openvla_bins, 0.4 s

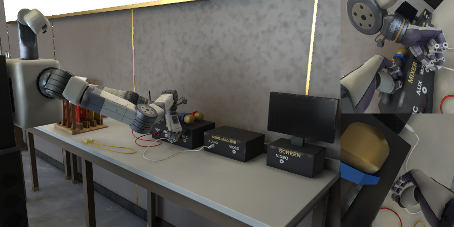R 3 130 1572, -33 76 56, 56 63 -53, 5, tips 15 35 124, 24 55 125, 6 55 124, -10 43 56, -22 42 51. L -18 31 1643, 52 74 43, -85 42 31, 9, tips 13 -36 124, 24 -60 126, 6 -60 125, -10 -40 66, -22 -39 60. Base. Camera 1326, 0 -97 -22

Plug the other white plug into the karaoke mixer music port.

133 126 135 128 128 128 0 128 128 128 128 128 128 128 128 128 128 128 128 128 128 128 128 128 128 128 128 128 53 129 129 128 128 128 128 128 128 128 128 128 128 128 128 128 128 128 128
